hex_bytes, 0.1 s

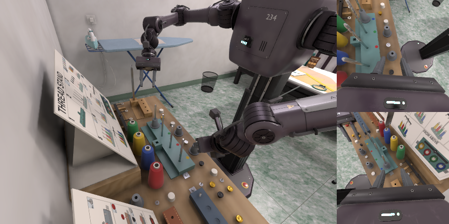R -72 342 663, 1 75 -67, -100 0 -2, 43. L 159 446 411, -16 77 62, 97 0 25, 43. Base. Camera 539, 4 60 80, 100 -7 0

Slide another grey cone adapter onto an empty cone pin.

8008008008008008009B37E98038488018208079CB800800800
